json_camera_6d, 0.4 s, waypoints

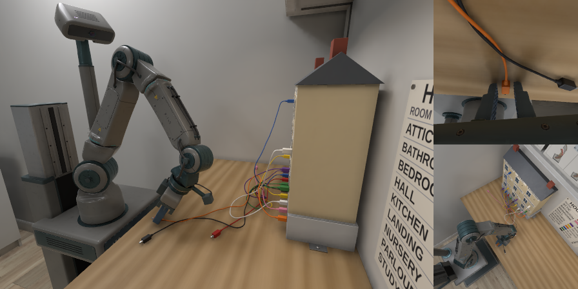R -169 211 638, -52 78 35, -14 33 -93, 23. Base. Camera 1268, -2 -96 -26
{"arm": {"position": [-0.169, 0.211, 0.638], "rotation": [0.842, 0.536, 0.063, -0.139, 0.328, -0.934], "gripper": 0.023}, "base": [0.000, 0.000, 0.000]}

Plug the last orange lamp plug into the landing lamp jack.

{"arm": {"position": [-0.169, 0.211, 0.638], "rotation": [0.842, 0.536, 0.063, -0.138, 0.328, -0.935], "gripper": 0.000}, "base": [0.000, 0.000, 0.000]}
